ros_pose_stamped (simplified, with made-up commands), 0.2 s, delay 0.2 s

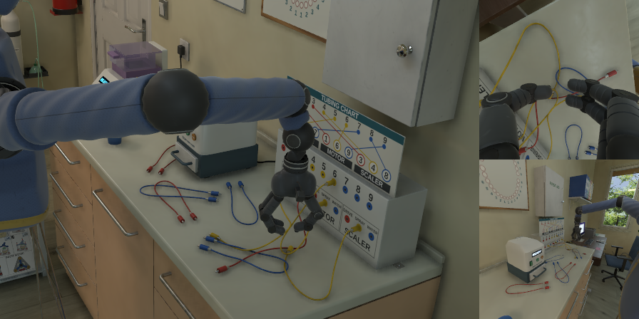R 731 -460 1024, 0 1 -100, -96 27 0, 23, tips 0 -23 158, 15 23 160, -15 22 160. Base. Camera 79 -1747 1909, 33 84 -44, 94 -34 5
pose: {position: {x: 0.7306, y: -0.4597, z: 1.0236}, orientation: {x: -0.602, y: 0.798, z: 0.003, w: 0.003}}
gripper: {position: 0.0228}
thumb: {thumb_x: 0.0000, thumb_y: -0.0229, thumb_z: 0.1584}
index: {index_x: 0.0152, index_y: 0.0227, index_z: 0.1599}
middle: {middle_x: -0.0152, middle_y: 0.0221, middle_z: 0.1602}
base: {forward: 0.0000, left: 0.0000, turn_left: 0.000}

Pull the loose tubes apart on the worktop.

pose: {position: {x: 0.7334, y: -0.4561, z: 0.9703}, orientation: {x: -0.591, y: 0.807, z: 0.000, w: 0.003}}
gripper: {position: 0.0112}
thumb: {thumb_x: 0.0000, thumb_y: -0.0158, thumb_z: 0.1555}
index: {index_x: 0.0152, index_y: 0.0172, index_z: 0.1580}
middle: {middle_x: -0.0152, middle_y: 0.0162, middle_z: 0.1579}
